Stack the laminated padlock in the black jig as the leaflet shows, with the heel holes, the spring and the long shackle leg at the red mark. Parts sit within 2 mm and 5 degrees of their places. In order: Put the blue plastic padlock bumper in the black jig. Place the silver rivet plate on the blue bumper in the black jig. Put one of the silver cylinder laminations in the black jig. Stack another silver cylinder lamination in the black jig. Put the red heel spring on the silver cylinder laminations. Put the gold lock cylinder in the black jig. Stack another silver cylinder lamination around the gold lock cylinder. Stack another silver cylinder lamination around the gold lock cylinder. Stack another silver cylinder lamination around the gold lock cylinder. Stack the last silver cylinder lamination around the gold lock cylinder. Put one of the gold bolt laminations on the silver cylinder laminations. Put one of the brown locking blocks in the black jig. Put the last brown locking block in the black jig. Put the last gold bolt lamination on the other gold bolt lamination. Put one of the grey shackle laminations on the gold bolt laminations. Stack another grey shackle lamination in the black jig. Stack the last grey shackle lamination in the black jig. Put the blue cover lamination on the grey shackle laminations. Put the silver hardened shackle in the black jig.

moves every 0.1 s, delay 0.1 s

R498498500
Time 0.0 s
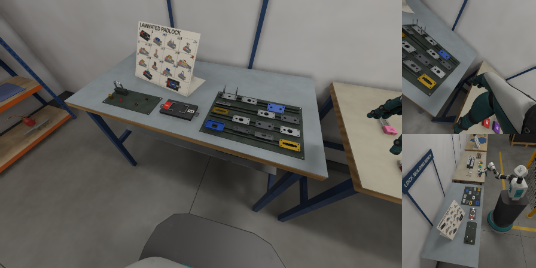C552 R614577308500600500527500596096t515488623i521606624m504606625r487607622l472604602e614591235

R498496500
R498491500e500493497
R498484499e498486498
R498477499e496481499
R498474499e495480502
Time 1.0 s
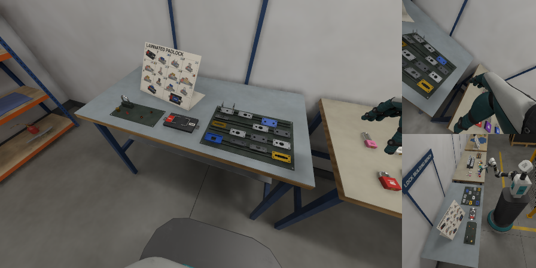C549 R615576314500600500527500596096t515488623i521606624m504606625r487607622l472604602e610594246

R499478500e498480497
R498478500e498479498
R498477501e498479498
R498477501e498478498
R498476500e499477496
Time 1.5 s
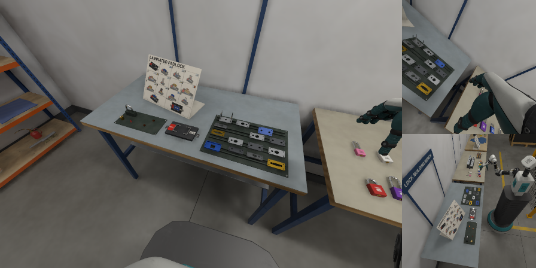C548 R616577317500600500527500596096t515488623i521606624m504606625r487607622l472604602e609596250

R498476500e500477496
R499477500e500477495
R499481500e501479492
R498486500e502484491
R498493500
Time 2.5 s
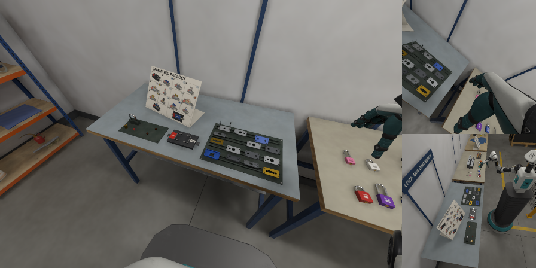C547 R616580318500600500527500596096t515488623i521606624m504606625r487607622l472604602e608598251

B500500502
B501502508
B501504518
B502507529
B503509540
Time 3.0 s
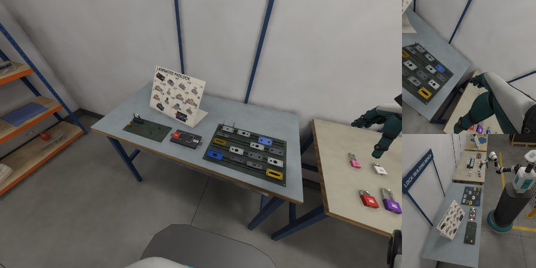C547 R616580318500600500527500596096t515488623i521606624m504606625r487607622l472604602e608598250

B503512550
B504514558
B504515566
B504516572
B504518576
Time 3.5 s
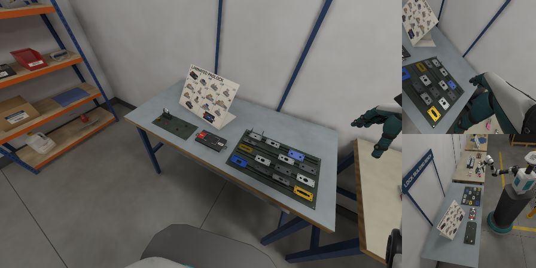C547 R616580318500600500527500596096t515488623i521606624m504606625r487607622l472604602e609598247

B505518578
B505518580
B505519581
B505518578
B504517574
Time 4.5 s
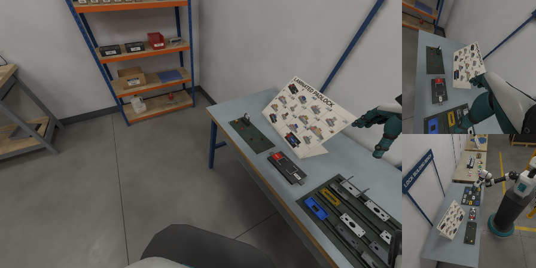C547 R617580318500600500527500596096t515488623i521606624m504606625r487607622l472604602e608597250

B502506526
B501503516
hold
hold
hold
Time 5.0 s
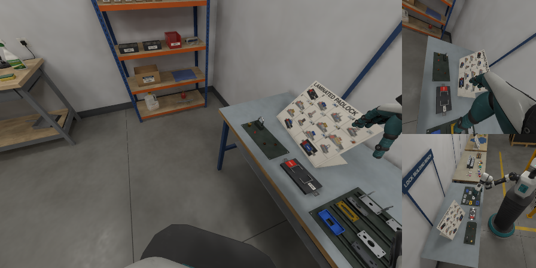C547 R617580318500600500527500596096t515488623i521606624m504606625r487607622l472604602e608597250

hold
hold
hold
Ri501500500r500495501
R499498499m501500500r500472499l501485506
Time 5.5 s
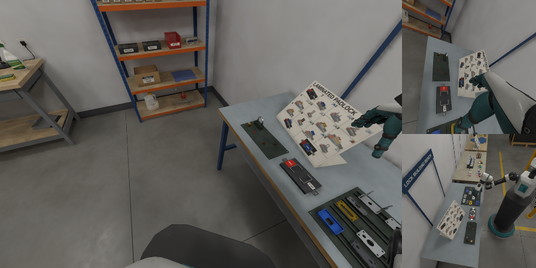C547 R616580318500600500527500596096t515488623i521606624m504606625r487605622l472604602e608598251

Ri502500500m502500500r501441477l505454502
Rr502443452l507438477
Rr504470449l505456453
Rl502485461
Rl501500480
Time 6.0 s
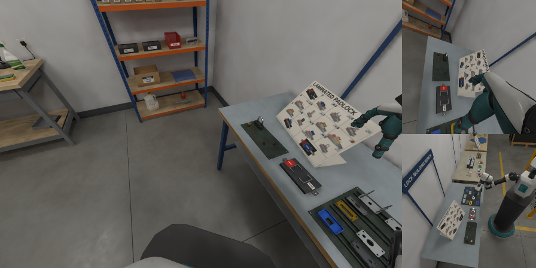C547 R616580318500600500527500596096t515488623i523606624m506606625r490540569l478538566e608597250

hold
Rt500509501i500488501m500491500r500500499l501500497
R499499498500502500500t500512501i500485501m500488500
R500503496500504500500t500514501i500487500m500488500
R501510493500506500500t500512500i501496500m500488500
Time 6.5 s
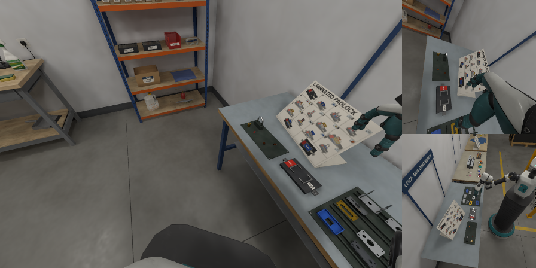C547 R617581317500600500529500596078t515500624i523591625m506595625r490540566l479539560e609598249

R502519491500507500500t500505500i501495500m500495500
R503529488500510499500t500504500i500496500m500495500
R504538486500512499500t500506500
R505544484500514500500t500502500
R506547482500515500500t500506500i500496500m500496500r500500499
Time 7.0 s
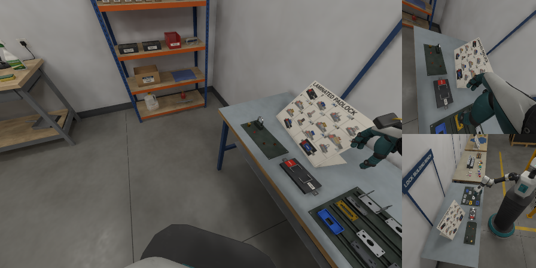C547 R619595312500600500544500590062t515509624i524586625m506587625r490540566l479539560e611601234

R506549481500517500500t500499500i500499500m501499500r499500500
R506548482500517500500t500498500i500501500r500500501
R506548482500517500500m500501500r500500501
R506548482500517500500
R506549482500517499500
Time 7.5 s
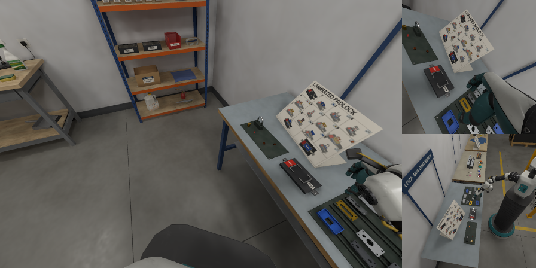C547 R623624301500600500571500570062t515508624i524585625m506585625r490540566l479539560e609604208

R507549482500517499500
R507549482500517500500
R506549482500516500500
R505548485499514499500
R504545487499512499500
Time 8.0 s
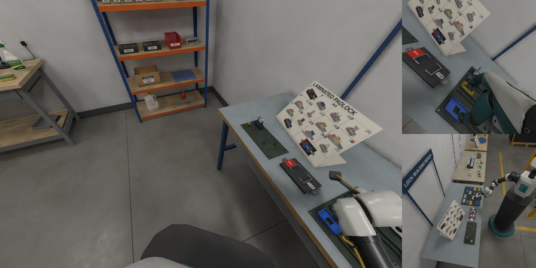C547 R627650292500600500588500547062t515508624i524586625m506585625r490540566l479539560e592620202

R503537490500510500500
R503526492500508500500
R502516494500506499500
R501507496500503499500
hold
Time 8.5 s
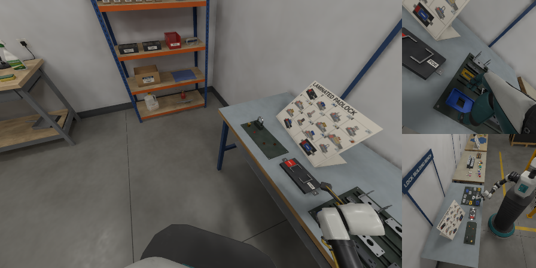C547 R629662288500600500593500536062t515508624i524586625m506585625r490540566l479539560e584624202

hold
R499499501
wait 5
R498497502
hold
hold
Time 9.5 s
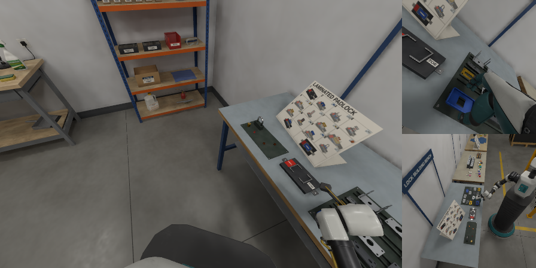C547 R629662288500600500594500535062t515508624i524586625m506585625r490540566l479539560e583625202

hold
R499502500
R499505500
R499509500500501500500
R499510501
R499509501
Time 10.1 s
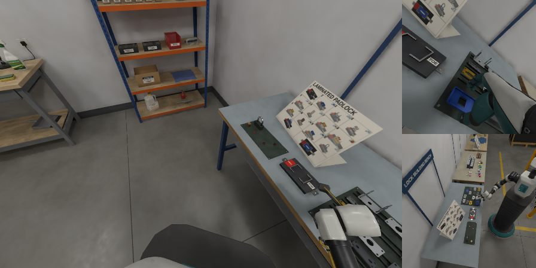C547 R629665288500600500594500535062t515508624i524586625m506585625r490540566l479539560e581626202

R499507501
hold
hold
hold
Rt500512500i500488500m500488500
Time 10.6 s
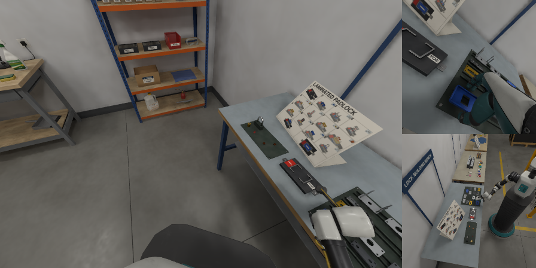C547 R629668288500600500594500535062t515508624i524586625m506585625r490540566l479539560e580627202

hold
Rt500511500i500488500m500488500
Rt500499500i500499500m500499500
Rt500505499i500499500m500498499r500500499l500500499
Rt501512498i499497499m500496498r500500497l500500497
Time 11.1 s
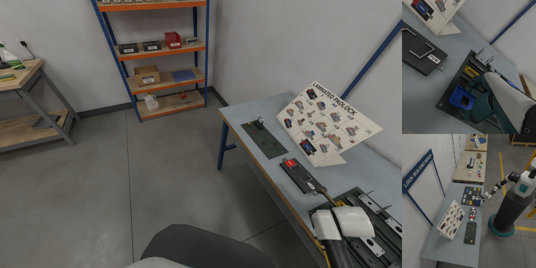C547 R629668288500600500594500535045t515516625i524575626m506575626r490540566l479539559e580627202

Rt501515498i499494499m500494498l501500497
Rr500500497
Rt501515498i500492499m500492498r500500497l501501497
Rr500500497
Rr500500497l500500498
Rr500500497l500500498
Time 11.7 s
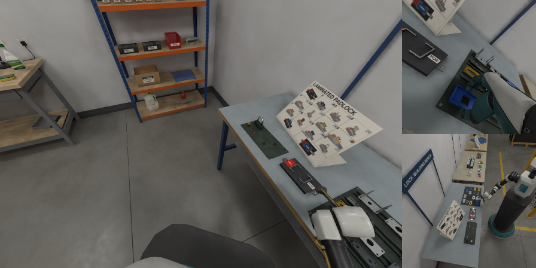C547 R629668288500600500594500535042t515518625i524575625m506575625r490540561l479540554e580627202

R499496503
R498490506
R498485513r500501498l500501499
R497481520500500499500
R496483527
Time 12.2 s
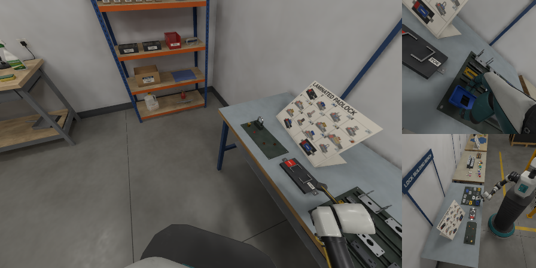C547 R628664291500600500594500535042t515517625i524575625m506575625r490541557l479540552e579628208

R496487534500500498500r499501499l500501499
R495492541501500497500
R494496547501500497500
R493499551501500497500t501515497r500502499
R493500553501499497500
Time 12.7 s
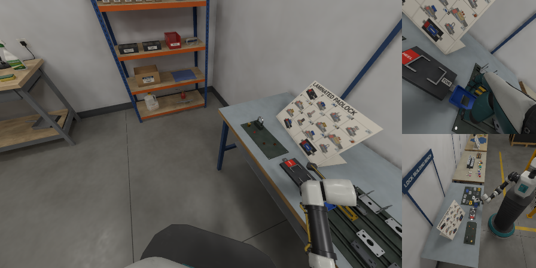C547 R627660308504600501594496534042t515517625i524575625m506575625r490542556l478542551e571633227

R494501549501499497500
R495502543501500497500
R495503537
R495504530501500498500
R496504522
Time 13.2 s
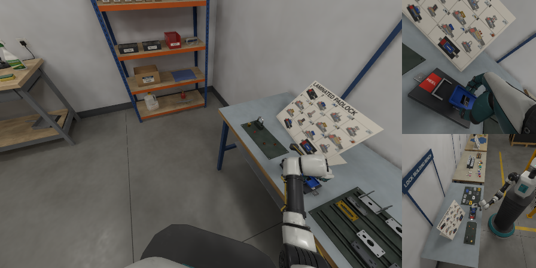C547 R625662334508600502593492535042t515518624i524575626m506575625r490543556l478542551e562628254

R497502514501500499500
R498500508
hold
hold
hold
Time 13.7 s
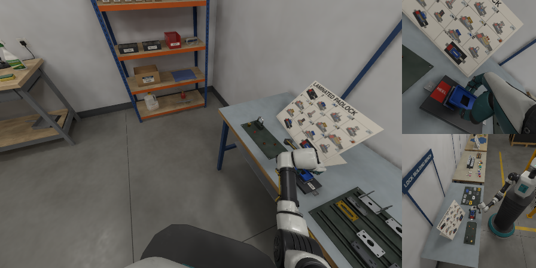C547 R624663340509600503593491535042t515518624i524575626m506575625r490543556l478542551e561627258

hold
hold
hold
hold
hold
hold
R499498498
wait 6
R498499499501500500500
R497501499502500499500
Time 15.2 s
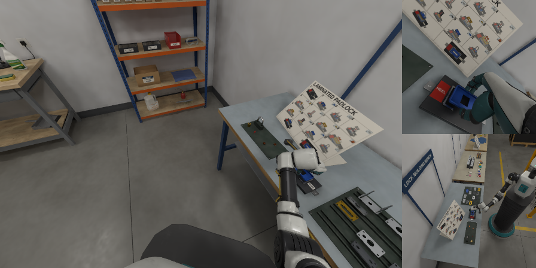C547 R624663339509600503593491535042t515518624i524575626m506575625r490543556l478542551e561627257

R497503499
R498503500
R499502500
R499501500
R498500499
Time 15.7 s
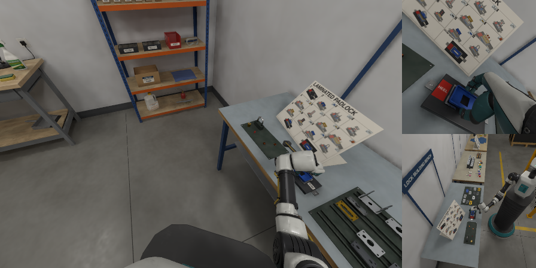C547 R623666340510599504593489535042t515518624i524575626m506575625r490543556l478542551e561627256

R497499499
R497499499500500501500
R499500499499500503500
R500500499498500505500
R501501500498500505500
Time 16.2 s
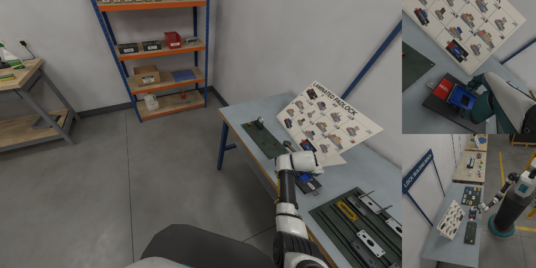C547 R623666339506600503594493535042t515518624i524575626m506575625r490543556l478542551e561627257

R500501500499500505500
R500500500499500504500
R500499500
hold
hold
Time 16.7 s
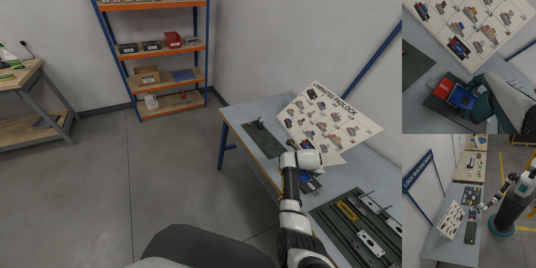C547 R623667340500600502594499535042t515518624i524575626m506575625r490543556l478542551e563626258

R499498499t501511498i499494499m500494499
R499497499t500504500i500498500m500498500
Rt500499500i500501500m500501500
R499496499t500497500i500503500m500503500
R499496500t500496500i500505500m500505500
R499494500t500491500i500510500m500510500r500498504l500498504
R499491500t500493500i500508500m500508500r500499504l500499503
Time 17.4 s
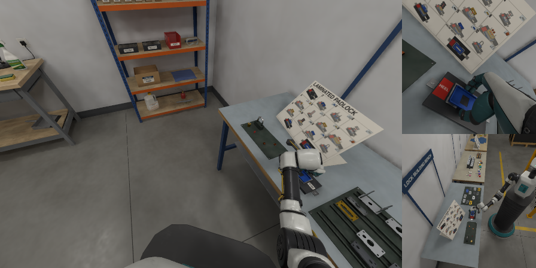C547 R624667340500600501594499535051t515513624i524579626m507579626r490543556l478542551e563626259

R499485499t500496500m500504500r500498506l501498506
R499476499r500500504l501499504
R499467499r500500503l501499504
R499463499t500501500r500500502
R499464500r500500502l500500502
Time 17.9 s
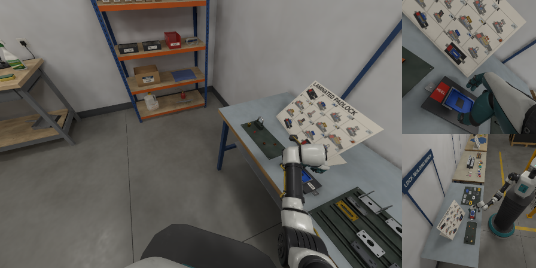C547 R624656339501600502594499535063t515507624i524586626m507585626r490541563l479539558e564625260

R498471500
R498480499r500499501
R499489499r500499501
hold
hold
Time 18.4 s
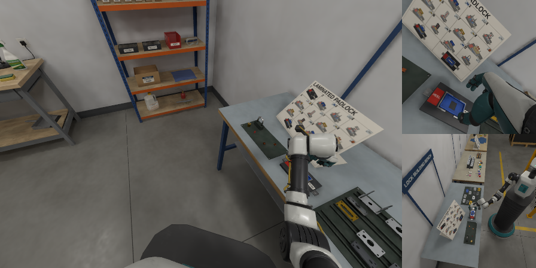C547 R624646339500600502594499535063t515508624i524586626m507585626r490540565l478539560e566623262

hold
Rt500499500i500501500
Rt500495501i499506501m499504500r500500504l501500501
Rt500488500i498511500m499510500r499501525l502497513
Rt500484499i498516499m498516500r497526550l499509537
Rt500486498i498510499m498516500r497553549l493541546
Ri499507498r498562526l492564526
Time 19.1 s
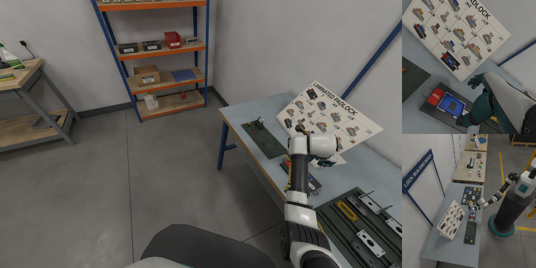C547 R624646339500600502594499535092t515493624i522602625m505599626r488553609l479541590e565623262

Rr500535505l492551503
Rr501517498l499526492
Rr500507498
R500498498t500515501i500490500m500489499r500491499l502488505
R504498496r500489500l501493504
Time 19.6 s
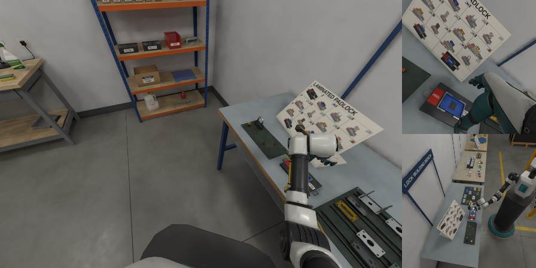C547 R624646339500600502594499535096t515489623i521602626m504605626r487605622l472603603e566623262

R511499493t500513500i500490499m500489499r500489500l500495502
R517499489t500511499i500491499m500488500r500489500l500490502
R524500484t500506500i500489500m500487501r500489500l500488502
R530500480t500507500i500494500m500493500r500495500l500496500
R536501477500500499500i500496500m500495500r500495500l500500499
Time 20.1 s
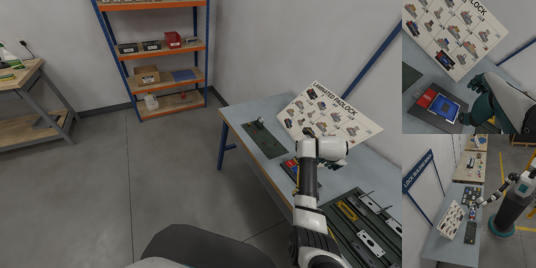C547 R631646335500600501594499535061t515509624i521584625m504586625r488586622l473585611e572623258

R542501474i500499500m500500499l500499499
R546501471t500508500i500496500m500498500l500498500
R548501470500500499500t500502500i500498500m500499500
R548501469t500499500i500501500
R547501469500500499500i500501500m500499500
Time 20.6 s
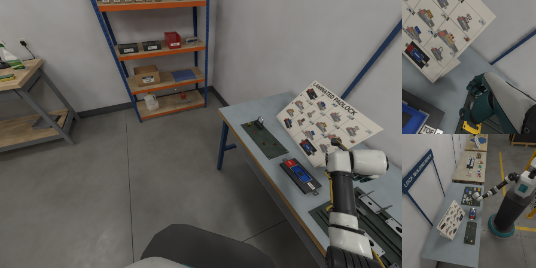C547 R656648320501600501594498535049t515516624i521579625m504581625r488581622l472583609e592618243

R543501472i500501500
R539503475500500499500t500499500
R533505479
R527507483
R519507488500500499500
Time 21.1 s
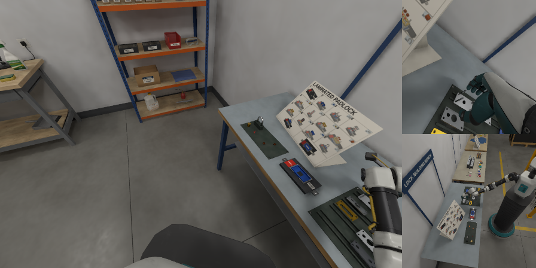C547 R677651308502600501594498535052t515514624i521580625m504580625r488581622l472583609e602612235

R512505492
R506502495
R502499497
hold
hold
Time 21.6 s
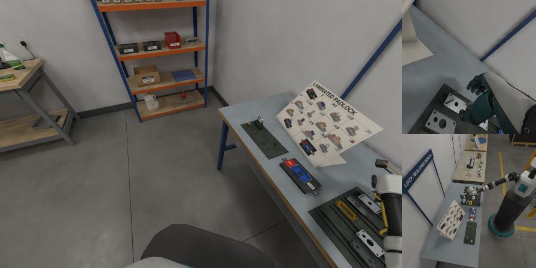C547 R682653304503600501594497535052t515514624i521580625m504580625r488581622l472583609e603611235

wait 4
R498498500
R498498501
hold
hold
hold
R499502499
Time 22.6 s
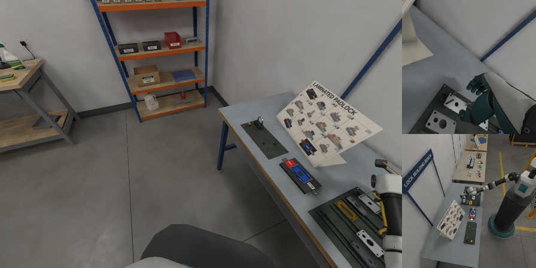C547 R682653305503600501594497535052t515514624i521580625m504580625r488581622l472583609e603611235

R498507500500500499500
R498513501
R498516501
R499519500
R499519499
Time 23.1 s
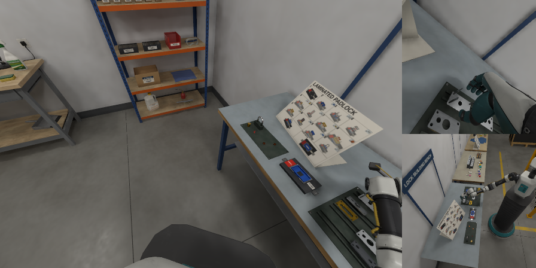C547 R682661305503600501594497535052t515514624i521580625m504580625r488581622l472583609e601612237

R498520499
R498518500
R499514500
R499508500
R499503499
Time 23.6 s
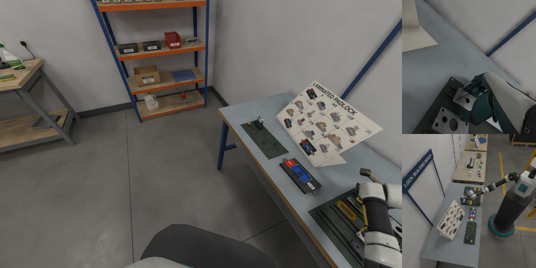C547 R682670305503600501594497535052t515514624i521580625m504580625r488581622l472583609e598614241

hold
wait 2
Rt500499500
Rt500512500i500488500m500489500r500488500l500488500
hold
Rt500507500i500493500m500493500r500495500l500494500
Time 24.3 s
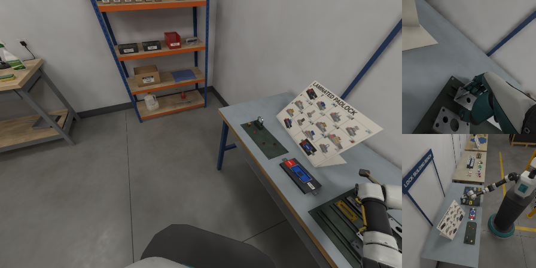C547 R682671305503600501594497535040t515519624i521574626m504574625r487574622l472576610e598614241

Rt500504499i500500499m500502500r500498499l500499500
Rt501511498i500497499m500501500r500498499
Rt501517496i500493498m500498499l500499500
Rt501515497
Rt500516496i500489498m500495498l500497500
